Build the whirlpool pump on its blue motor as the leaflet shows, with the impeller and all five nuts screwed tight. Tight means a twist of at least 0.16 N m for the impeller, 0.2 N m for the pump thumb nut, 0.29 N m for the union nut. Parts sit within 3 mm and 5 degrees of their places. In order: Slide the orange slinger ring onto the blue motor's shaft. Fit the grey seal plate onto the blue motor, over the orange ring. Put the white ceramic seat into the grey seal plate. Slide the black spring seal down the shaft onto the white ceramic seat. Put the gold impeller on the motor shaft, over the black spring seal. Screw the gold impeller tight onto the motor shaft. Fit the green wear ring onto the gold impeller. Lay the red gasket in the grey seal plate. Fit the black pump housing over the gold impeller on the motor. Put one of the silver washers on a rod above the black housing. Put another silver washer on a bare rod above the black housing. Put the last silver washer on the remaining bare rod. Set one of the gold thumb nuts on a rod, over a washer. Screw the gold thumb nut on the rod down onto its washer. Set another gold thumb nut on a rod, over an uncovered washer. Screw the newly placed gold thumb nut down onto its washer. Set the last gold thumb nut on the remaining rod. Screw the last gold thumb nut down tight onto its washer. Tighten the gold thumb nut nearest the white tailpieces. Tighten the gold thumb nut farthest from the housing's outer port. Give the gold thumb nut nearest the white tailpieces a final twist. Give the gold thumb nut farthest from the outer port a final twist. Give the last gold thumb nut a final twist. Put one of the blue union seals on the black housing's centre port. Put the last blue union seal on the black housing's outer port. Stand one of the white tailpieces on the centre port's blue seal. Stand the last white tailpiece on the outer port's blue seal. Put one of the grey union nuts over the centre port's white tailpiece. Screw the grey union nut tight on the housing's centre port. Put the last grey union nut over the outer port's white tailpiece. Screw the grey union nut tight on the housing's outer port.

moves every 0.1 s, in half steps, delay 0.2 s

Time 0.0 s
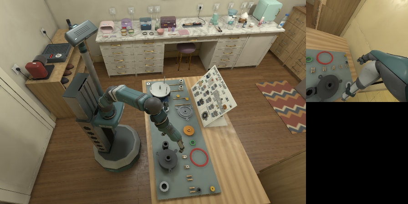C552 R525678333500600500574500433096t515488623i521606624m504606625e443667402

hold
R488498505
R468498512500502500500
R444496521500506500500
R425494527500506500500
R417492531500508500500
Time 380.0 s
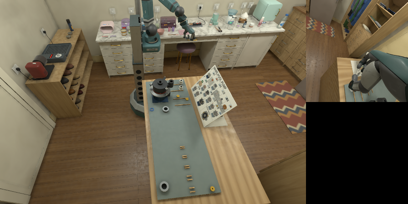C552 R579673564500600500579500438013t517527606i517567607m507544574e490595631

B522501507
B507501511
B500501517
B499501524
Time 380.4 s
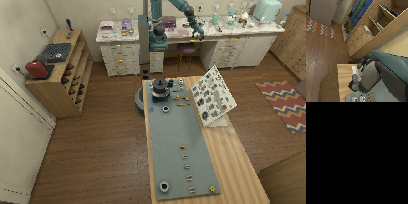C552 R599674567500600500579500439013t517527606i517567607m507544574e506595633

R504502502 B499501525
B500501515
hold
hold
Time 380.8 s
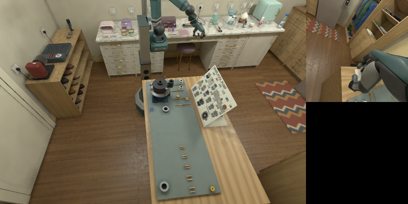C552 R601673573500600500583500444013t517527606i517567607m507544574e505595633

hold
hold
hold
B500500498
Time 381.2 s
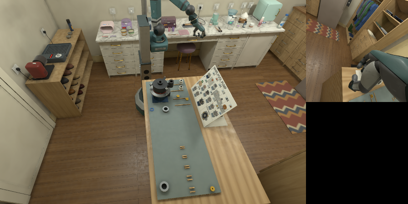C552 R602673574500600500584500445013t517527606i517567607m507544574e505595633

B500500487
B500500471
R499500499 B500500455
B500500443
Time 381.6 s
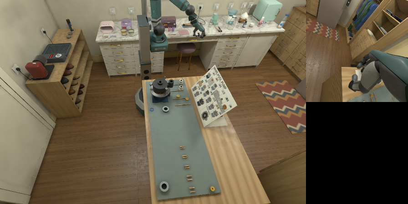C552 R601673573500600500583500444013t517527606i517567607m507544574e505595633

B500500435
B500500433
R500500497 B500500436
B500500443
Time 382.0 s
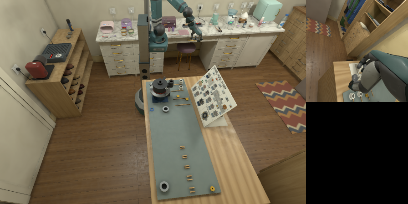C552 R592673557500600500573500431013t517527606i517567607m507544574e507595632

R500500500 B500500455
B500500470
B500500487
R501500501
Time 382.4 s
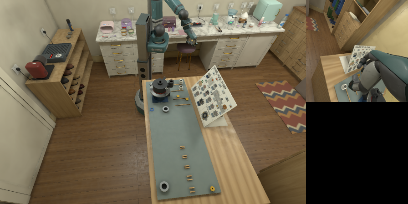C552 R580673543500600500561500421013t517527606i517567607m507544574e508595631

hold
hold
hold
Rt500499501i500501502 B500500500
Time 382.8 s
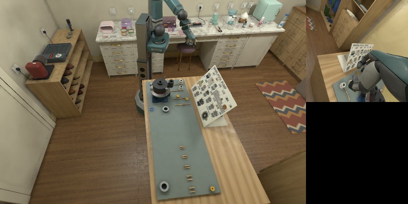C552 R577673541500600500558500419013t517527606i517567607m507544574e508595631

Rt500494508i498508510
Rt501481516i497522517
Rt499469516i498529514
Rt500470509i500528505
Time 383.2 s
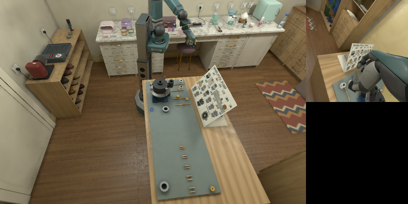C552 R578673541500600500558500419020t517524611i516572615m507544574e508595631

Rt498479501
Rt498490498i501507499
hold
hold
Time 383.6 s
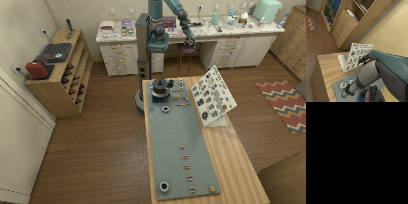C552 R578673541500600500558500419069t517490624i515604624m507544574e508595631

R482502489501510499500t500514501i500490501
R460506476503522495500t500516501i500488501
R445508468505528493500t500514501i500487501
R436508464505532493500t500512500i500488500
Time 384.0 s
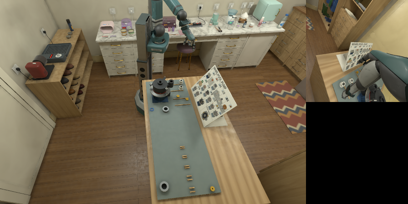C552 R575674539501600501554500416061t516495624i515599625m507544574e509595631

R430510460503534492500t500513500i500488500
R429510459502536493500t500513500i500489500
R426510459500536492500t500511500i500488500
R423510459500536492500t500509500i500488500
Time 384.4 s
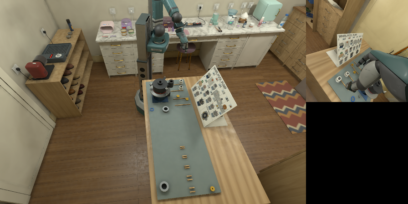C552 R562676532508600503532500405037t516512625i515583625m507544574e510595632

R423510459500536492500t500509500i500488500
R423510459500534492500t500509500i500495500
R422510457500534492500t500503500i500494500
R419510457500536492500t500504500
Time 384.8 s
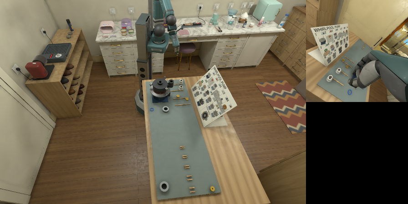C552 R548678523516599501505500400018t515523625i515569626m507544574e513595631

R416512457498536491500t500502499i500496499
R416512457498534491500t500506499i500494499m500500498
R416510457496534493500t500502499i500497499m499500500
R416512457495534491500t500504499i501496499m500500498
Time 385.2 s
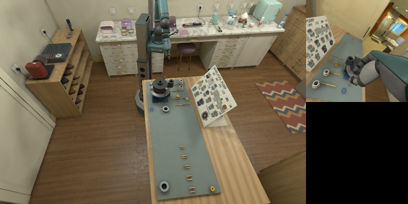C552 R532680514523597496479501402011t516528624i516564625m507544574e516594627

R416518460495532491500t500499501i500503501m500500502
R416524460495532491500
R421536463494532490500t499498501i499503501
R428548470491530490500
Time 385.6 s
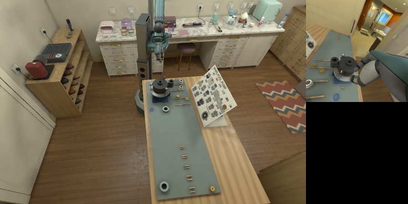C552 R516683505528595487456501410008t516531624i516562625m507544573e516594618

R438562478491528490500
R450574486491524490500
R464582492489520491500
R470588497489518491500
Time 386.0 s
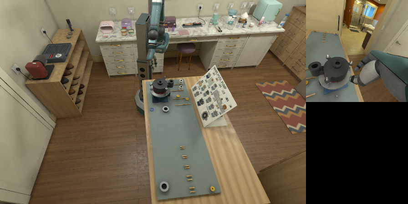C552 R504693498532592477440501420010t515529625i515564626m507544574e514595607

R477588502489516491500
R483588502489514491500
R491588502491512492500
R497588503493508493500
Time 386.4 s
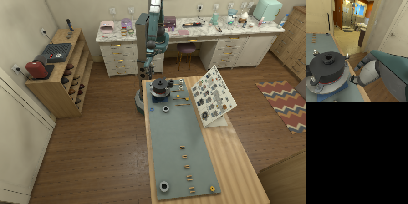C552 R498711497534587466429500429010t515529625i515564626m507544574e510599592

R510586505495504494500
R521584505493500495500
R535578506495496497500
R544568507499492499500
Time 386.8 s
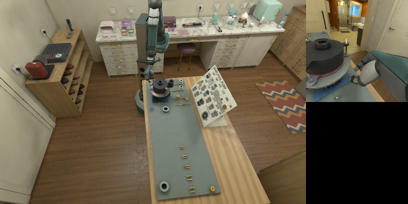C552 R498730497537583459425500434010t515529625i515564626m507544574e506607575

R539548505500492500500
R528532504500494500500
R515516502
hold
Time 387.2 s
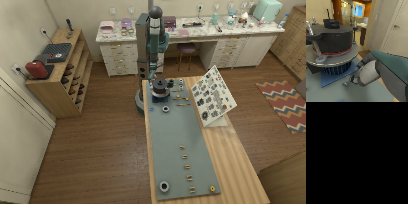C552 R507745498540582459428500430010t515529625i515564626m507544574e507617562

R503500500
hold
R500500500500500500500
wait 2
R512506505500498500500
R523514511500494500500
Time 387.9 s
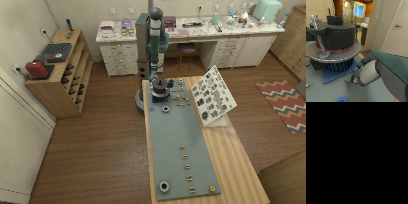C552 R508746498540582459429500430010t515529625i515564626m507544574e508619560

R525518507500494500500
R521520500500496500500
R516518497500496500500
R510512496
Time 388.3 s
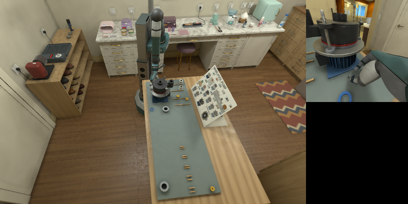C552 R512749500541582461431500428010t515529625i515564626m507544574e509621558

R506506498
hold
hold
hold
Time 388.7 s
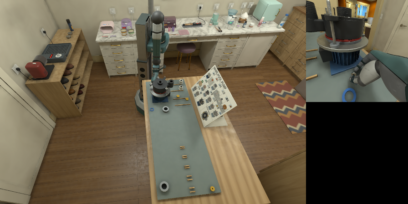C552 R514752499542582461432500426010t515529625i515564626m507544574e510623555

Rt500506500i500494500
hold
Rt500506500i501494500
Rt500506500i501494500
Rt500505500i501494500
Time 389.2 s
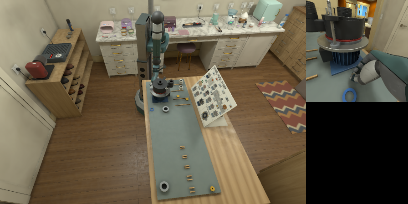C552 R514752499542582461432500426003t515534625i516559626m507544574e511623555

Rt500505500i501494500
Rt500504499
Rt501505498i501495498m500500499
Rt501505498i501494498m500500497
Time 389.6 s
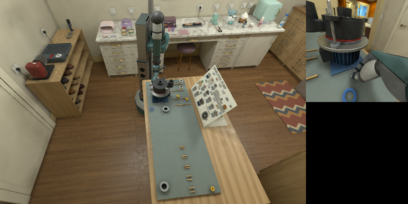C552 R514752499542582461432500426000t515539625i517554626m507544574e511623555

Rt501507498i501492498
Rm500500497
Rm500500497
Rm500500497
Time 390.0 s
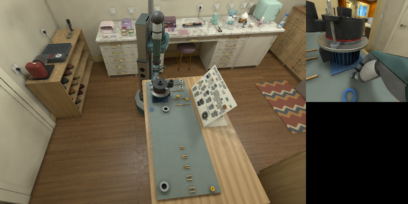C552 R514752499542582461432500426000t515540624i517553626m507544572e511623555

hold
Rm500500497
R496494504503502500500
R487482512507504499500
R478478517516504499500
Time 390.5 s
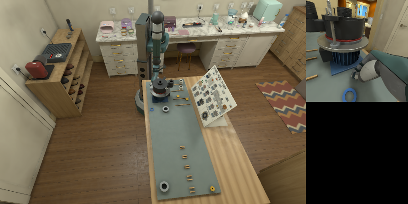C552 R514752499542582461432500426000t515539625i517553626m507544568e511623555

R475484520527504500500
R473492518534502499500
R472496517537502499500
R471496518538502498500
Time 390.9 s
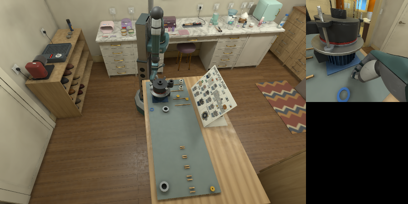C552 R510748503542586470430509429000t515539625i517553626m507544566e509617562

R471496518538502498500
R472500517537498496500
R475506514534492499500
R480510510528486502500
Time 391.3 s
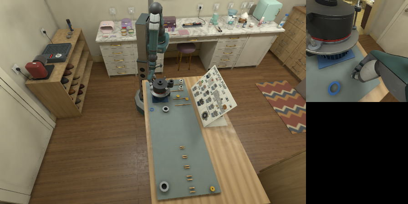C552 R505748507543590494430529435000t515539625i517553626m507544566e507613567

R488514505520478504500
R497516500510476505500
R501514499504480504500
R501508499503488503500
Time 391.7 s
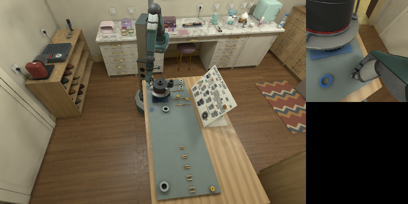C552 R501749510542589515434542437000t515539625i517553626m507544566e504615565

hold
hold
R501498501t501505498i501495498
R503498503t500502500i500498500
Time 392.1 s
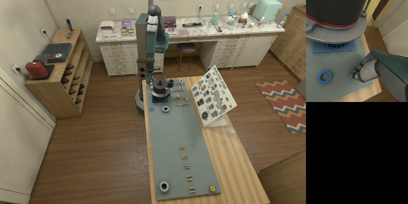C552 R501752510538590523442542431000t515539625i517553626m507544566e504616563

R505498506t500499500i500501500
R508498509500500500500t500497500i499503500
R509498513t500495500i499505500
R510496515t500491499i499510499m500500503
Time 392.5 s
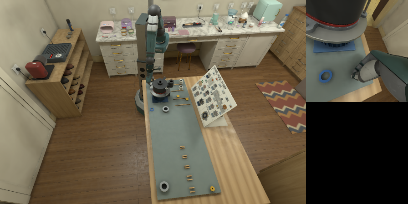C552 R501752511538590523442542431000t515538625i517554626m507544566e505616564

R511490512t500495500i499507500m500499505
R508484509500500500500t500498500i499504500m500500505
R504488504m500499503
Ri500499500m500500502
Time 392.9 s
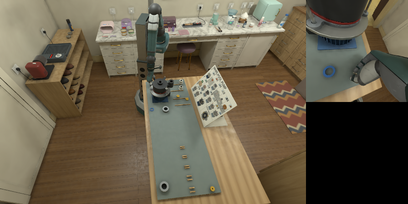C552 R503750514538590523442542430006t515531624i516562625m507544569e506614566

Rm500500502
hold
R501496501500498500500t500495500i500505500
R500484500499494501500
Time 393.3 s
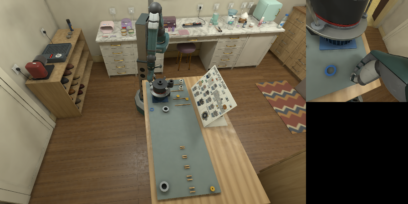C552 R504749514538590523442542430006t515532625i515562626m507543573e506613567

R500474497497490503500
R500478497495482507500
R499488499494474508500
R497496497491470511500
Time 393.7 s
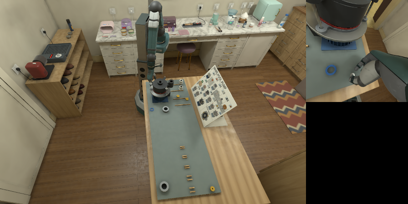C552 R504746514536590524444541428013t515527625i515566626m507543574e507611569

R496502496489470512500
R497506497487472512500
R496508498485474513500
R495510497481476514500
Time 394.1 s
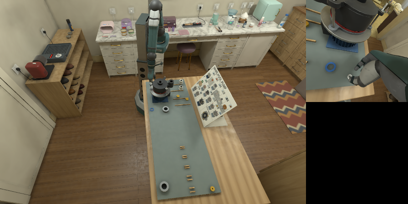C552 R503745514524594524458532415013t515527625i515567626m507543574e507610571

R495510497478478514500
R493510498478482514500
R493510498479486513500
R495510497482490510500
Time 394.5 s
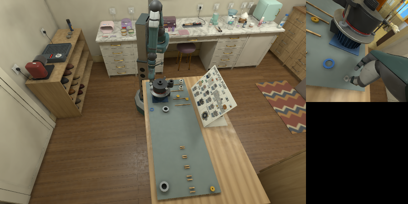C552 R501747513510599514473516405013t515527625i515567626m507543574e507610570

R496508498487492509500
hold
hold
R500500500
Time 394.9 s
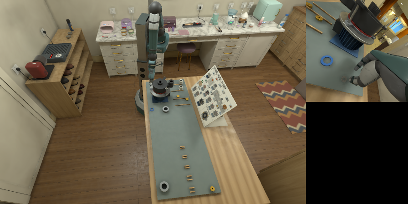C552 R499749512501600501481501402013t515527625i515567626m507543574e506612567

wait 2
Rt500496501i499506501
Rt500484502i499518502
Rt500471501i499530500
Rt501467498i501531497
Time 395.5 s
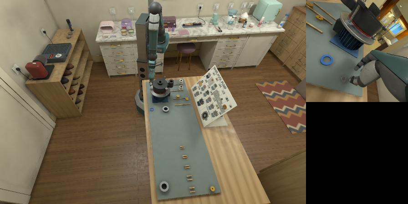C552 R499749512500600501481501402014t515527625i515567626m507543574e506613567

Rt500476496i501521496
hold
hold
hold
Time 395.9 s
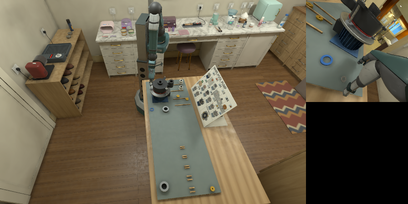C552 R499749512500600501481501402065t515493625i515602625m507543574e506612567

R500506500t500509501i500495501
R500510500t501516500i500489501
R500508500t500515498i500487501
Rt500511493i500487494
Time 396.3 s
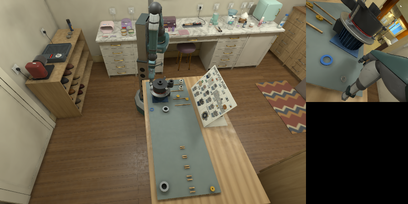C552 R499749512500600501481501402069t515490624i515604624m507543574e506613567

Rt500511487i500487487
Rt501510485i501488483
Rt501512489i501490488
Rt501512494i501490495
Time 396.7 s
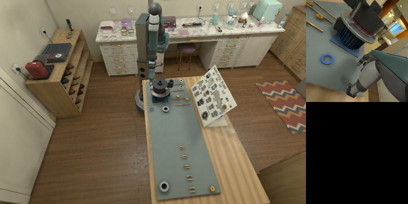C552 R499750512500600500481500402040t515509617i515585619m507543574e506614566

Rt501510498i501490499
Rt501503499i501495500
Ri501496500
Rt500499500i500498500
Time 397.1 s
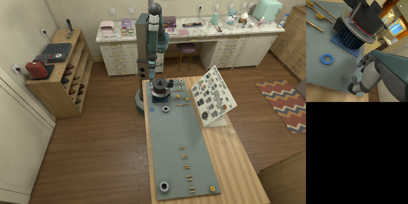C552 R499750512500600501481501402019t517523607i517571608m507543574e506614566

Rt500501500
Rt500502500
Ri501497499
Rt500502500i500499500
Ri500498499
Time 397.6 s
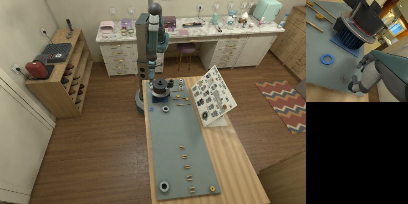C552 R499750512500600501481501402016t517525606i517567608m507543574e506614566

Ri500501500
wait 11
R509508510499498501500
R517518519499496501500
R520522520500496500500
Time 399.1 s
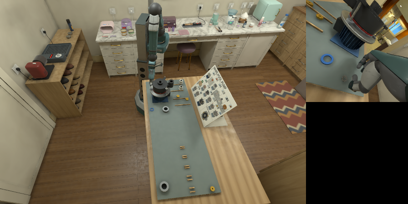C552 R499750512500600501481501402013t517527606i518566607m507543574e506614566

R517520517
R511520512500498500500
R504516504
R503510500
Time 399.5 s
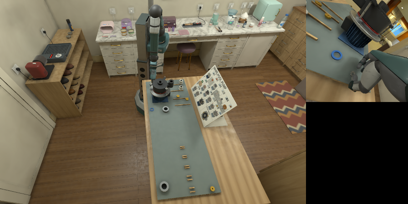C552 R503755516500600500484500401014t517527606i518566607m507543574e507616563

hold
hold
hold
hold
hold
